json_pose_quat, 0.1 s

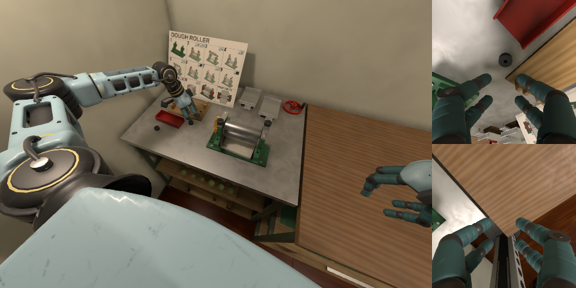R 371 -264 215, 0 0 -100, -51 -86 0, 32, tips 19 -24 131, 19 24 131, -19 24 131, -19 -25 131. L 503 372 70, 22 -23 -95, 70 72 0, 34, tips 19 25 131, 19 -25 131, -19 -25 131, -19 25 131. Base. Head 29 56. Camera 115 35 558, 49 27 -83, 48 -88 0
{"right": {"position": [0.371, -0.264, 0.215], "rotation": [0.000, 0.965, -0.263, 0.002], "gripper": 0.032, "thumb": [0.019, -0.024, 0.131], "index": [0.019, 0.024, 0.131], "middle": [-0.019, 0.024, 0.131], "ring": [-0.019, -0.025, 0.131]}, "left": {"position": [0.503, 0.372, 0.070], "rotation": [0.148, 0.371, 0.914, -0.063], "gripper": 0.034, "thumb": [0.019, 0.025, 0.131], "index": [0.019, -0.025, 0.131], "middle": [-0.019, -0.025, 0.131], "ring": [-0.019, 0.025, 0.131]}, "base": [0.000, 0.000, 0.000], "head": [0.498, 0.979]}

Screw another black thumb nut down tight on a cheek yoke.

{"right": {"position": [0.371, -0.265, 0.215], "thumb": [0.019, -0.025, 0.131], "middle": [-0.019, 0.025, 0.131]}, "left": {"position": [0.504, 0.376, 0.065], "rotation": [0.155, 0.330, 0.930, -0.054], "ring": [-0.019, 0.024, 0.131]}, "head": [0.497, 0.979]}
